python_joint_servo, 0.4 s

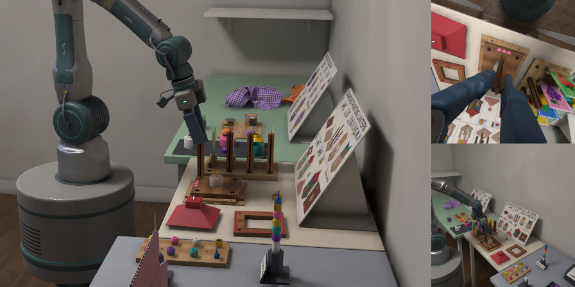R joints 67 -9 136 9 38 -22, 193 -332 149, 19 -22 -96, 78 63 1, 17. Torso joints 26. Base. Camera -904 -1453 637, 68 66 -30, 70 -71 1
arm.servo_j([1.178, -0.164, 2.365, 0.153, 0.660, -0.389])
arm.gripper.move(0.017)
torso.move(0.026)
base.move(0.000, 0.000, 0.000)

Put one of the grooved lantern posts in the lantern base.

arm.servo_j([1.321, -0.125, 2.340, 0.194, 0.663, -0.560])
arm.gripper.move(0.000)
